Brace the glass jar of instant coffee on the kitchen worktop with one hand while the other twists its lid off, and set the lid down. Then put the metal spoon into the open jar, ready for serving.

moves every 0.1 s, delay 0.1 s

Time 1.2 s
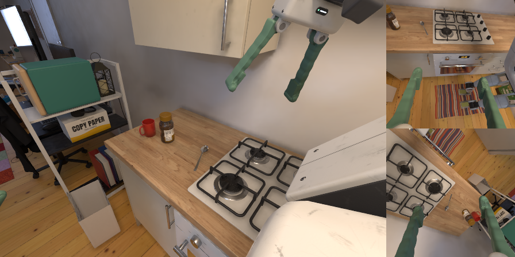C532 R532533329475595519404478484124e621481293 L433561273559569541558499419124e367509164

hold
R498502503500503502500
R495506509500507504500
R491509515500512506500
R489511520500515508500
R487512522500517510500
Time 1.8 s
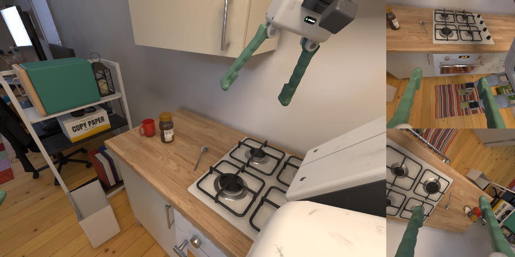C532 R529535333472593522404472496124e622483297 L433561273559569542558499419124e367509164

R487511523499517510500
R488510524499517510500e502510512
R487509525499517511500e502506506
R487509526499516511500e502507509
R487509526498516511500
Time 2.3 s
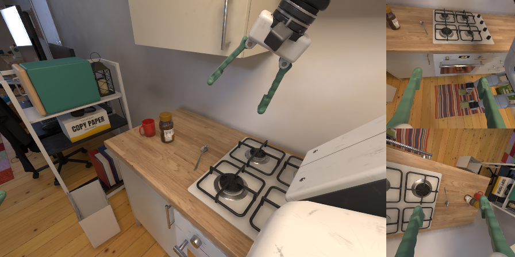C532 R522541346463588530415455526124e622488305 L433561273559569542558499419124e367509164

R487510528498516511500
R486510529498516511500
R486510528497516511500
R486510528497516511500
R485510529497516511500
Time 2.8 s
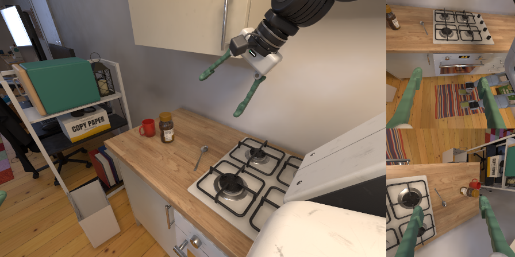C532 R515546361456582537436443551124e621493314 L433561273559569542559499419124e367509164

R485511529496516511500e492514524
R485512529496516512500
R484513530496516512500
R484514529496516511500
R483515528495515510500
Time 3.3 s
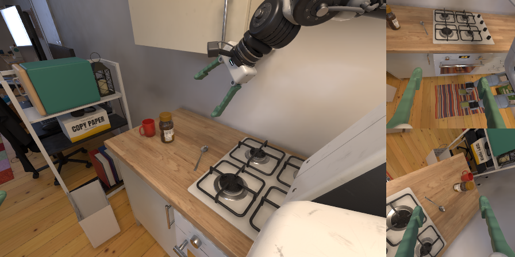C532 R507553376452576544467438571124e616499326 L433561272559569542558499419124e367509164

R482515528495515511500
R482517529495516511500
R482518529495516511500
R482519528495515511500
R481520527495515511500
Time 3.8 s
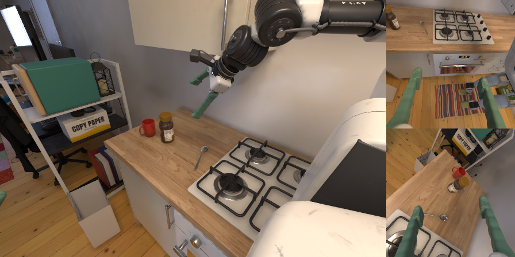C532 R498562392452571551501443582124e608500335 L433561273559569542559499419124e367509164

R481521526495515511500
R480522526495515511500
R480523526495515511500
R481524525495515511500
R481525524495515511500
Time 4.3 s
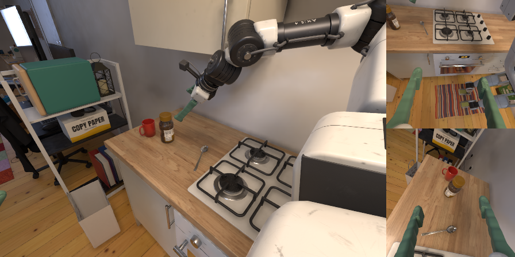C532 R487574406453568557535455582124e595501344 L433561273559569542559499419124e367509164

R481525524494515511500
R481526523494515511500
R482527522495516511500
R482527521495516510500
R483527520495515511500
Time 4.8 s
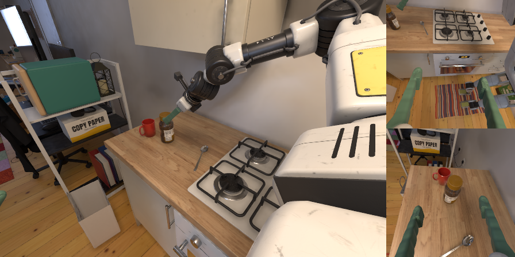C532 R478588418458565563565473571124e578503352 L433561273559569542559499419124e367509164

R484527520496515511500
R486527519496515511500
R486527518496515511500
R489525515496513510500
R491520511497510508500
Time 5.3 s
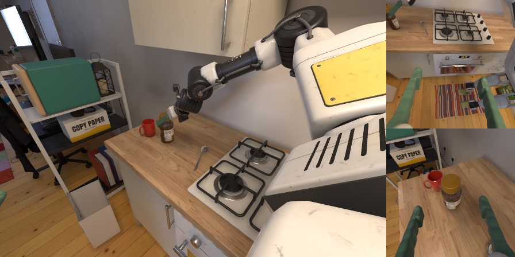C532 R471603429464564569586494551124e561510359 L433561273559569542558499419124e367509164

R495512506498507505500
R498505502
hold
hold
R500502501500500500488
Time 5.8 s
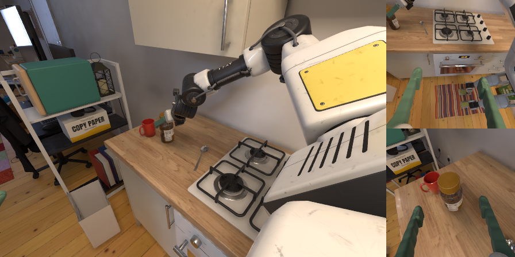C532 R469607431466563570590500543124e555514360 L433561273559569542558499419124e367509165

R497510506
R494520513e494520506
R491529520
R489535525
R487534527
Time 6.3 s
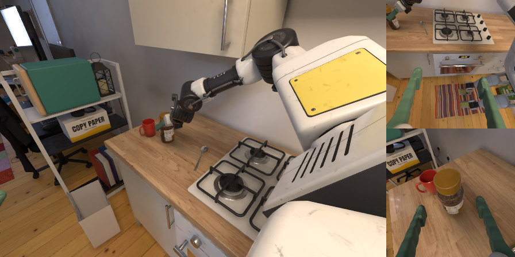C532 R466616438467563570590500543112e552521362 L433561273559569542558499419124e367509164

R487530526
R488523522501499501500
R491517518
R494512514e489517501
R495509511e494516501
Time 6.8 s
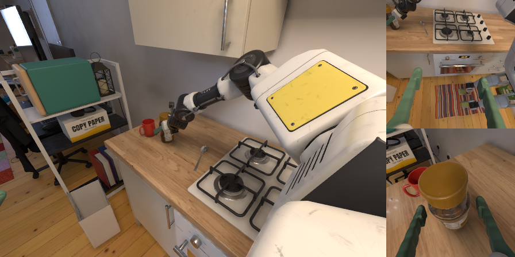C532 R460629450466563570590500543112e539533364 L433561273559569542559499419124e367509164

R497506506e499512501
Re501506501
hold
R500500500500500500460
R499499500500500500460
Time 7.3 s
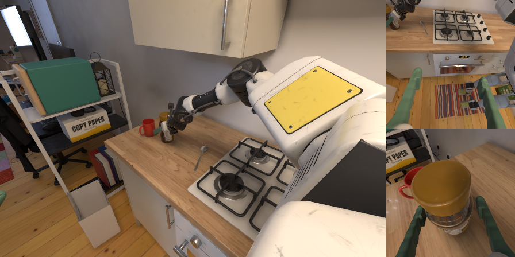C532 R459631452466563570590500544112e538538364 L433561272559569541558499419124e367509164

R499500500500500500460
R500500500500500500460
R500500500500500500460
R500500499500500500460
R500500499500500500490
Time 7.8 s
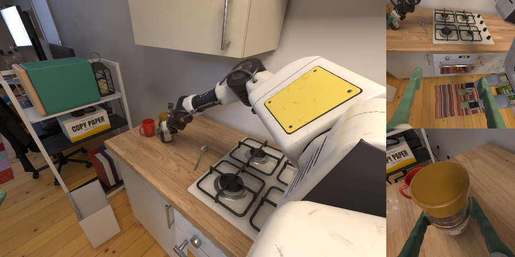C532 R459631452466563570590500544079e538538364 L433561272559569542558499419124e367509164

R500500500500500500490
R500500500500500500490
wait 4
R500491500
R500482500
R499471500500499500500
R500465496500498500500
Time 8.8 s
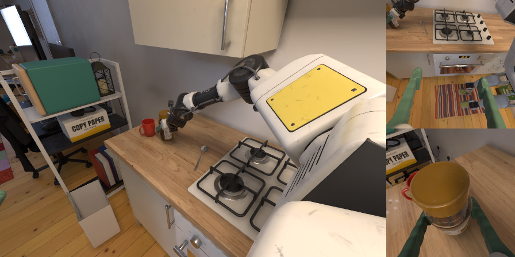C532 R459627451466563570590500544079e539536364 L433561272559569541558498419124e367509164

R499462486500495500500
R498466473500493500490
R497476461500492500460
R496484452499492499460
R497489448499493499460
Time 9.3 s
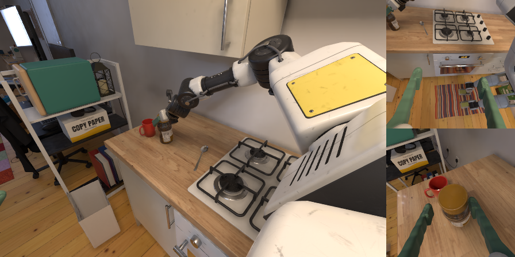C532 R458611439458562566585500553080e550524363 L433561272559569541558499419124e367509164

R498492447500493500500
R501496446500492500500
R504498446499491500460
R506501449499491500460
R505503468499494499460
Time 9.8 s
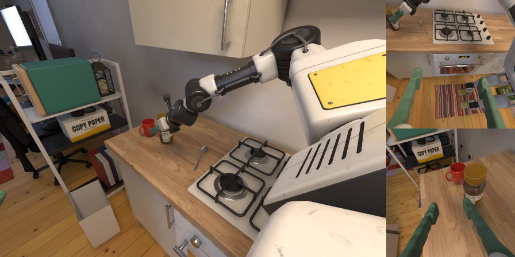C532 R458607411449562560576500565048e563519361 L433561272559569541558499419124e367509164

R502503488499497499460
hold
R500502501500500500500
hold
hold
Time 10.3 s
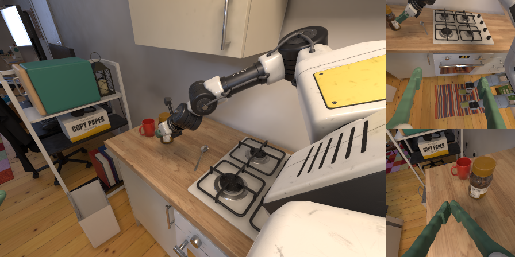C532 R459608405447563557574500568000e567519361 L433561272559569541558499419124e367509164

hold
R503499509500503500540
R506498520501507500540
R510498529501510500540
R512497534500512501540
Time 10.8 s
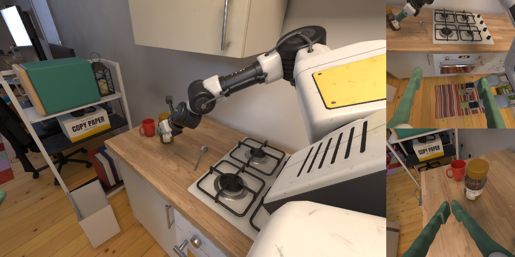C532 R461607411451562561578499563008e565519361 L433561273559569542558499419124e367509164

R514496536500512500540
R513495534500512500540
R511495528500510500540
R508496520499508500540
R505498510499505500540
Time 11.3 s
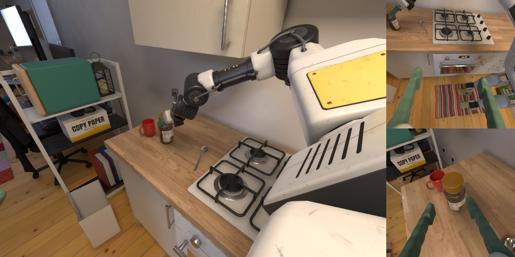C532 R468605428464562569589500546079e561518361 L433561272559569542558499419124e367509164

R502499503500502500538
hold
R500500500
R499502501500500499488
R497512506
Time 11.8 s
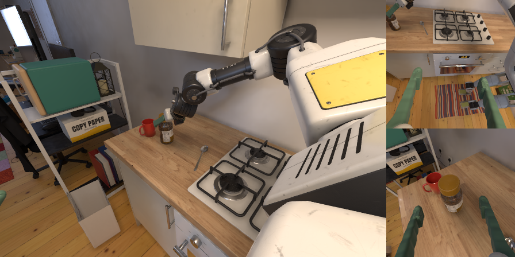C532 R468605429466563570590501543124e560518361 L433561273559569541558499419124e367509164

R494522512
R491532519
R489536524
R488537527
R487533527
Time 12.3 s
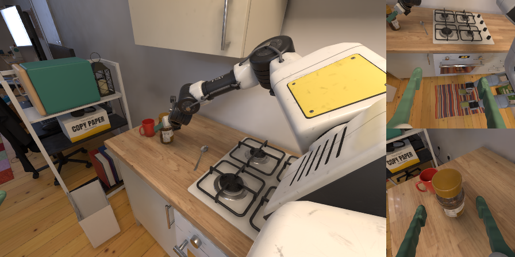C532 R464619438467563570590500543112e551525363 L433561272559569542559499419124e367509164

R489526522
R491519518
R493514515
R495511511
R497506506
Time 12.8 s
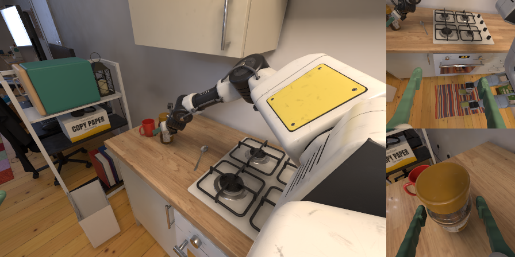C532 R459631449467563570590500543112e539535364 L433561272559569542559499419124e367509164

hold
hold
R501499500501500500460
R500500500501500500460
R500500500500500500460
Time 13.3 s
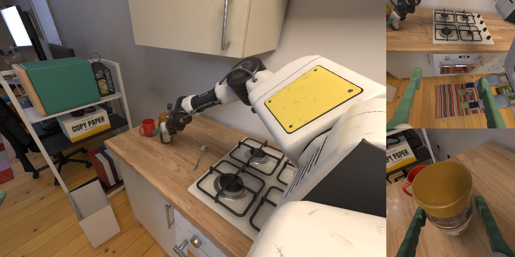C532 R459631450466563570590500544109e538537364 L433561273559569542558499419124e367509165

R500500500500500500460
R500500500500500500460
R500500500500500500460
R500500500500500500490
R500500500500500500490
R500500500500500500490
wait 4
R500491500
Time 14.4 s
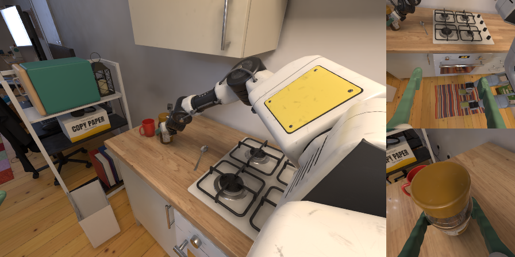C532 R459631450466563570590500543078e538537364 L433561272559569541558499419124e367509164

R500480500
R499467500500499501500
R498461495500497501500
R498460481500495500500
R496465464500492500500
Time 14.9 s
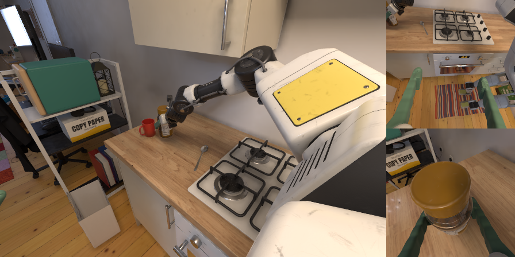C532 R458618448464563569589500546078e542530364 L433561272559569541558499419124e367509164

R496474451500491500500
R497482445500491500500
R499488443500492500500e523485496
R500492443499491500500e522488496
R503496442499490500500
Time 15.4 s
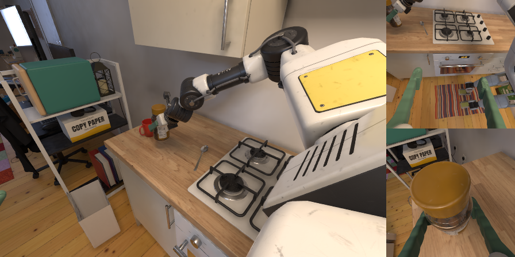C532 R457608422454562563581500559078e556520362 L433561272559569541558498419124e367509164

R507499442499490500500
R511504443500489500500
R514508444500486500500
R517515446499484500500
R519520450499482500500
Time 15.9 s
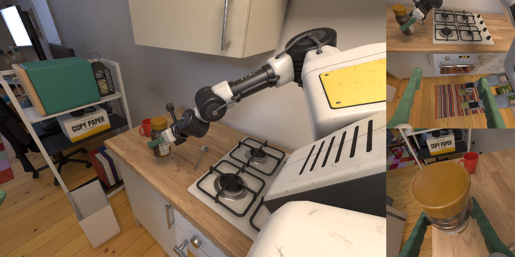C532 R462610392442563552566500575078e572520360 L433561272559569541558499419124e367509164

R517525458499481500500
R514529468499481500500
R509530480500482500500
R504529490500485501500
R502527496
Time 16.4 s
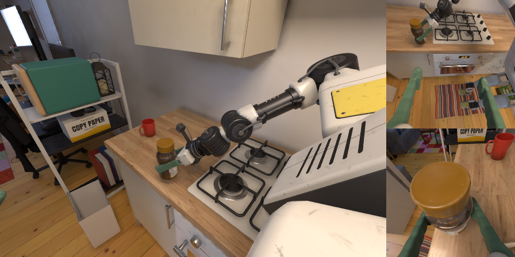C532 R469624375429563530539500592078e590533358 L433561272559569542558499419124e367509164

R501523499500497500500
R501514499
hold
hold
hold
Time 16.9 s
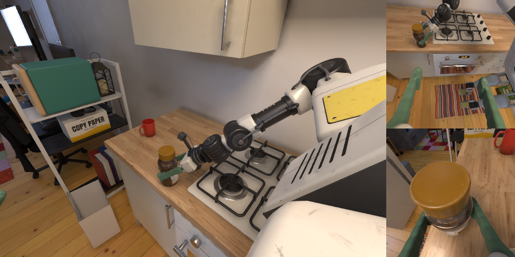C532 R469631375427563527534500594078e588537359 L433561273559569542558499419124e367509165

R501503499499500500540
R500503499499500500540
R500503499499500500540
R500501500500500500540
R500500501500500500532
hold
